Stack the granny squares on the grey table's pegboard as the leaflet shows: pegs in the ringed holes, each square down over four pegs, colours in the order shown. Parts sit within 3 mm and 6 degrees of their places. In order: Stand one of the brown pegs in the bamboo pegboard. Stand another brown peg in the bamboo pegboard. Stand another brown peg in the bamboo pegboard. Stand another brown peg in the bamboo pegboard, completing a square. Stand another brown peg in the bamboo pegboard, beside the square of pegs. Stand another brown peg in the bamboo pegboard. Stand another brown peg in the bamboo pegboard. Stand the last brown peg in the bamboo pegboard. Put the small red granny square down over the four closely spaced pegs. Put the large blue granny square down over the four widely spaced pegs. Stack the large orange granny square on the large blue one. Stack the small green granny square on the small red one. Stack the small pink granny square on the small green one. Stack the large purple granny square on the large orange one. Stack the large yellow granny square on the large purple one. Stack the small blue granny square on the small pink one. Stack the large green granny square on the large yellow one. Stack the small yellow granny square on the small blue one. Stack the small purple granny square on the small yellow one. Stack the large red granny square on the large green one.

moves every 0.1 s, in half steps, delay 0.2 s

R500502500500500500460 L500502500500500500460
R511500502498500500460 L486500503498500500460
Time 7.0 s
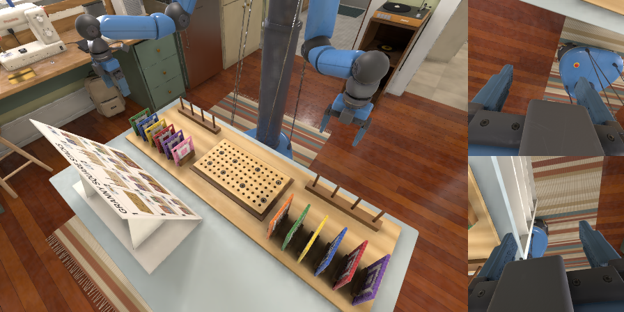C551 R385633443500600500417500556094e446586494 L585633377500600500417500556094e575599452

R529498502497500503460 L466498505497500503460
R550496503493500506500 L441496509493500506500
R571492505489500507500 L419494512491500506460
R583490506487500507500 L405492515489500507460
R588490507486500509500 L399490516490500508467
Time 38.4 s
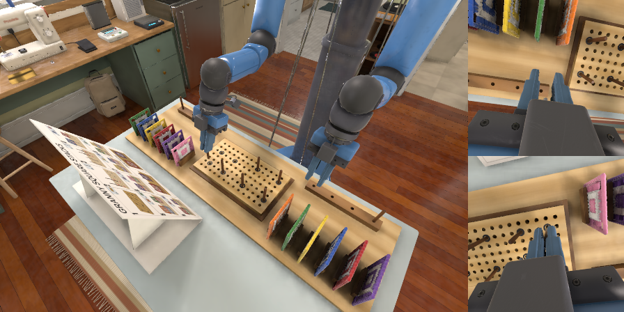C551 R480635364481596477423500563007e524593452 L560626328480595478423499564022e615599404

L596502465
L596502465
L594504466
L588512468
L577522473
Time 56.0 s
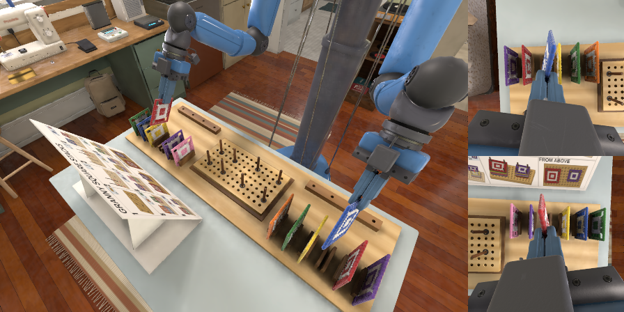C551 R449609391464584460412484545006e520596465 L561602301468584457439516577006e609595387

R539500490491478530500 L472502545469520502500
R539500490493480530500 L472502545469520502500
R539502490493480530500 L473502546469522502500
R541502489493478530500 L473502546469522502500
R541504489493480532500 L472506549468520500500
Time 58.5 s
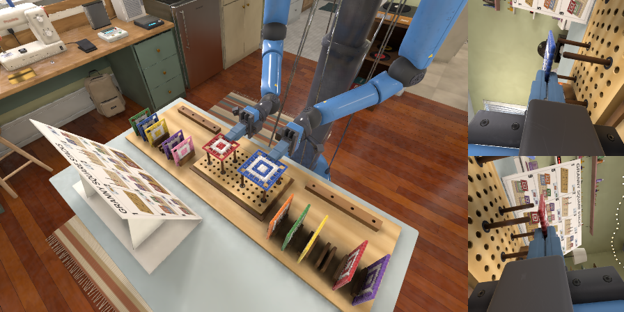C551 R497633372436500423500400500006e540600493 L529633352436500423500600500006e636599418

hold
R497510503 L501508504
R497518503 L501516504
R497520503 L499518503
R499522503 L497520503502500499500
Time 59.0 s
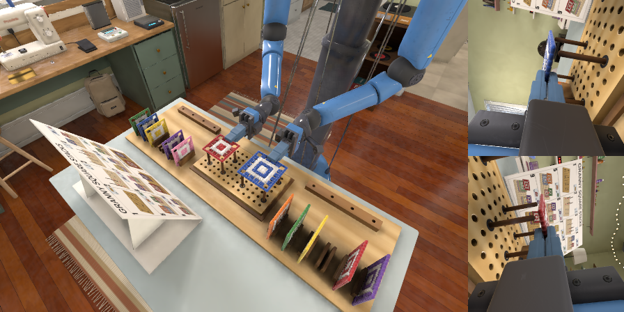C551 R497634372436500423500400500006e540600492 L529635352436500423500600500006e636599417

R499528503505500496500 L497524503505500496500
R499532503510500491500 L497530505510500493500
R497532503512500490500 L499532504512500490500
R499532503513500489500 L497530505512500490500
R499530503512500490500 L497526503512500490500
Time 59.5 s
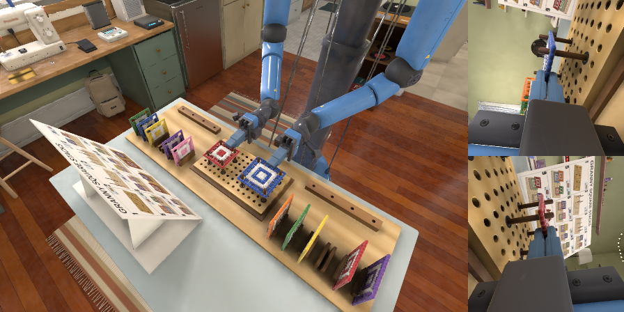C551 R497642372437508423495400494006e540600490 L529642352437508423505600506006e634599417

R501526502508500493500 L497522503510500493500
R499516503505500496500 L499514504505500496500
L499504504
hold
hold
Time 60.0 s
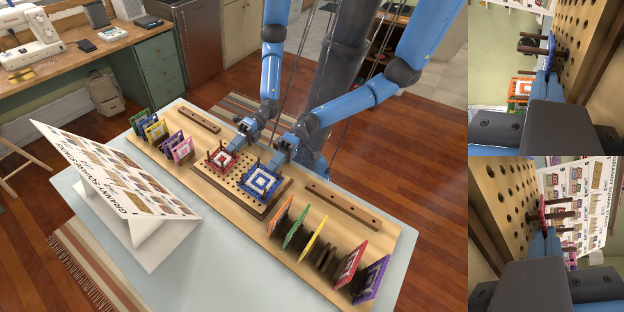C551 R497647372437517424489401487006e540600489 L529647352437517424511599513006e633600417

R499500504500500500510 L499500504500500500510
hold
hold
hold
R497504503504500494500 L501500502504500494500
R495504504517502486500 L500502500516498484500
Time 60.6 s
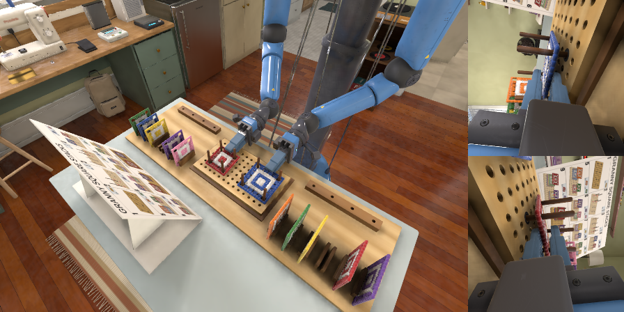C551 R497647372437517424489401487016e540600490 L529647352437517424511599513016e633600417

R497504503525502479500 L499502503525498479500
R499504503526500477500 L497500505527500479500
R499504503526498477500 L497502505527500479500
R499504503528498476500 L499504503527500479500
R501506502528500476500 L497506505528502476500
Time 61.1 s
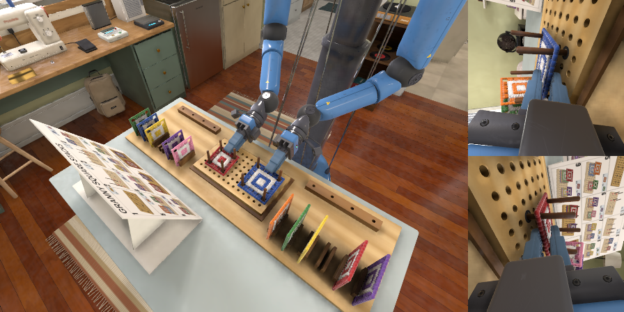C551 R496647372440537429476407472016e540600491 L529647352442537428524593529016e635599418

R503506503528500476500 L498506507528502476500
R502504506528498476500 L501504510528500476500
R504504507530498476500 L504504511528500476500
R507504510529500478500 L505504515528500476500
R511502515523500480500 L510504518523500480500
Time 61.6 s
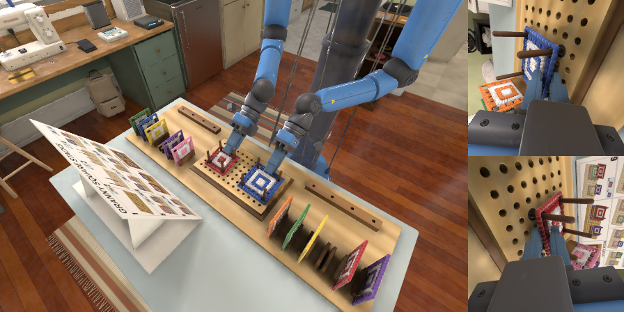C551 R497648372454569444456427447016e540600485 L529648352454569443543573553016e629600417

R513486521517504482500 L512486519521498487500
R511448522512512479500 L513448521523488493500
R506424519507522477508 L510422518524478496508
R495430516502528479500 L506430506521472502500
R485448513498532480500 L501448497518468505500
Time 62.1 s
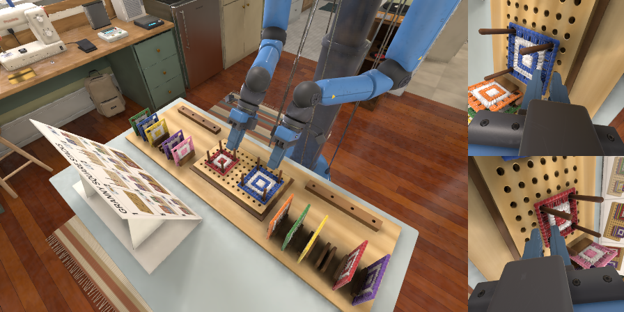C551 R500643376466584458443446438016e539600481 L532643356465584458549554568016e625600415

R478460509496532480500 L500460494518468505500
R470466512496532482500 L498464488516468505500
R454474521499532484500 L498470482516468505500
R436482529501532483500 L500478473516468503500
R418492539501532483500 L500484462515468501500
